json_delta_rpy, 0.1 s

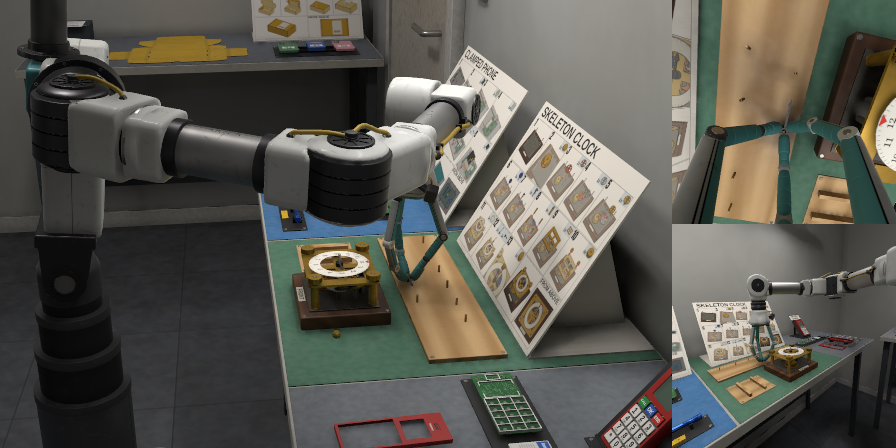R 556 -89 25, 0 0 -100, -92 38 0, 8, tips 0 -10 199, 9 5 199, -9 5 200. Camera 180 -1413 683, 17 91 -38, 98 -19 -1

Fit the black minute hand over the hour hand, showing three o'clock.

{"arm": {"position": {"x": -0.1, "y": -0.1, "z": 7.9}, "grip": 0.00}}
